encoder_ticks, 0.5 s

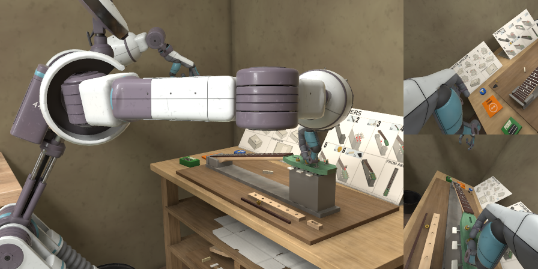R joints 125 58 -104 99 121 -49 -45, 725 -205 173, 1 7 -100, 27 96 7, 0, tips 24 42 133, 27 70 136, 9 56 79. L joints 113 97 -66 121 85 -72 26, 561 517 352, 1 0 -100, -100 0 -1, 42, tips 22 -16 147, 21 -101 148, 9 -55 93. Torso joints 427. Base. Camera -19 -1274 566, 33 92 -23, 94 -35 -4
3465,2705,868,3180,3419,1490,1531,0,24,42,133,27,70,136,9,56,79,3333,3154,1300,3428,3013,1228,2345,42,22,-16,147,21,-101,148,9,-55,93,427,0,0,2048

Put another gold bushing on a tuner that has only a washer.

3563,2731,751,3284,3160,1630,1977,0,25,48,130,28,65,133,9,56,79,3335,3152,1304,3426,3014,1223,2345,42,21,-16,147,21,-101,148,9,-55,92,425,0,0,2048
